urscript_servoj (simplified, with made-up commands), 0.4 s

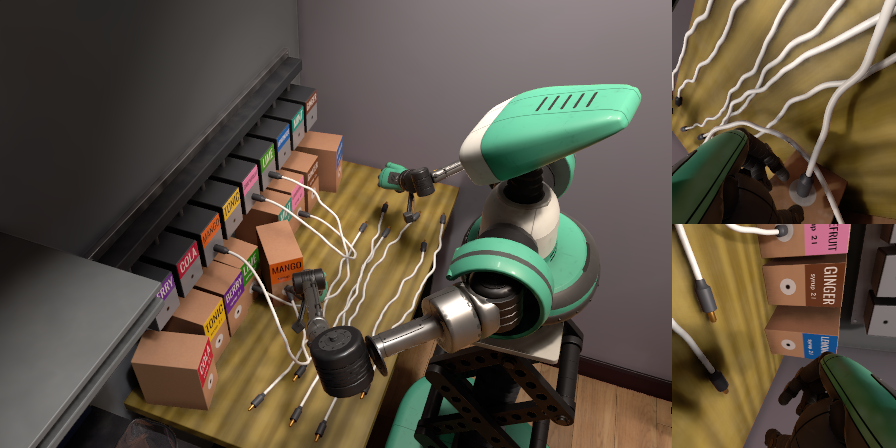R joints -2 70 -24 131 -4 -85 36, 394 -405 113, 2 -74 -67, 100 3 0, 15, tips 15 26 124, 15 69 125, 7 43 74, -10 41 66, -21 39 59. L joints 85 47 -106 103 81 -31 -113, 513 63 82, 79 -31 -54, 61 51 60, 15, tips 15 -26 125, 15 -69 125, 6 -43 74, -10 -40 66, -21 -39 59. Torso joints 275. Base. Camera 43 982 1264, 27 -68 -68, -93 -37 0
right: servoj([-0.0408, 1.2274, -0.4117, 2.2874, -0.0623, -1.4833, 0.6251])
right: rq_move(214)
right: set_thumb([0.015, 0.026, 0.124])
right: set_index([0.015, 0.069, 0.125])
right: set_middle([0.007, 0.043, 0.074])
right: set_ring([-0.010, 0.041, 0.066])
right: set_little([-0.021, 0.039, 0.059])
left: servoj([1.4763, 0.8122, -1.8569, 1.8063, 1.4224, -0.5444, -1.9730])
left: rq_move(214)
left: set_thumb([0.015, -0.026, 0.125])
left: set_index([0.015, -0.069, 0.125])
left: set_middle([0.006, -0.043, 0.074])
left: set_ring([-0.010, -0.040, 0.066])
left: set_little([-0.021, -0.039, 0.059])
set_torso([0.275])
set_base([0.000, 0.000, 0.0000])

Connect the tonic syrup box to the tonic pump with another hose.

right: servoj([-0.0418, 1.2286, -0.4112, 2.2882, -0.0623, -1.4833, 0.6262])
right: rq_move(215)
right: set_thumb([0.015, 0.025, 0.124])
right: set_index([0.015, 0.068, 0.125])
right: set_middle([0.007, 0.043, 0.073])
right: set_ring([-0.010, 0.041, 0.065])
right: set_little([-0.022, 0.039, 0.060])
left: servoj([1.4196, 0.7624, -1.8474, 1.7043, 1.4808, -0.5081, -2.0520])
left: rq_move(213)
left: set_index([0.015, -0.068, 0.125])
left: set_little([-0.022, -0.039, 0.059])
